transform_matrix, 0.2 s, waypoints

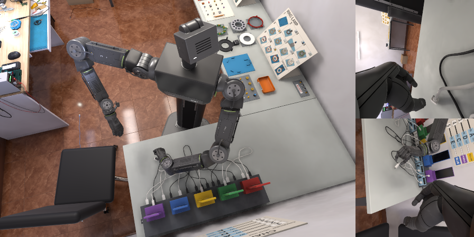R 337 -341 966, 39 -18 -90, 42 91 0, 15, tips 13 20 105, 13 59 105, 6 37 62, -8 34 55, -18 33 50. L 367 -100 829, 17 -57 -81, 96 28 0, 16, tips 12 -20 105, 13 -59 105, 5 -37 62, -8 -34 55, -18 -32 50. Base. Camera 585 119 2103, -36 -12 -93, -30 95 -1
right matrix: -0.818 0.422 0.390 0.337 0.383 0.907 -0.177 -0.341 -0.428 0.005 -0.904 0.966; gripper: 0.015; thumb: 0.013 0.020 0.105; index: 0.013 0.059 0.105; middle: 0.006 0.037 0.062; ring: -0.008 0.034 0.055; little: -0.018 0.033 0.050
left matrix: -0.226 0.960 0.167 0.367 0.774 0.281 -0.567 -0.100 -0.591 0.001 -0.806 0.829; gripper: 0.016; thumb: 0.012 -0.020 0.105; index: 0.013 -0.059 0.105; middle: 0.005 -0.037 0.062; ring: -0.008 -0.034 0.055; little: -0.018 -0.032 0.050
base: 0.000 0.000 0.000

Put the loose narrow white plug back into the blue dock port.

right matrix: -0.813 0.429 0.392 0.337 0.391 0.903 -0.178 -0.341 -0.431 0.009 -0.902 0.966; thumb: 0.013 0.020 0.104; middle: 0.006 0.036 0.061; little: -0.018 0.033 0.049
left matrix: -0.235 0.955 0.180 0.370 0.757 0.297 -0.583 -0.105 -0.610 -0.001 -0.793 0.828; thumb: 0.012 -0.019 0.104; index: 0.012 -0.059 0.105; little: -0.017 -0.033 0.049
